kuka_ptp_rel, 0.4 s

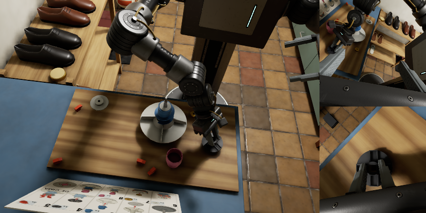R joints 101 11 -115 102 -39 -9 -63, 539 30 895, 24 44 -87, 88 -47 0, 24. L joints 73 63 -27 134 -62 37 -65, 374 189 1182, 4 -87 -49, -96 -17 22, 110. Torso joints 695. Base. Camera 997 -116 1743, -54 -8 -84, -21 98 5

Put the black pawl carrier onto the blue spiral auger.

R: PTP_REL {A1 5.50, A2 3.39, A3 2.75, A4 6.16, A5 -5.07, A6 -0.20, A7 9.57}
R: GRIP(0.0)
L: PTP_REL {A1 0.04, A2 -0.06, A3 -0.03, A4 0.01, A5 -0.03, A6 -0.04, A7 0.03}
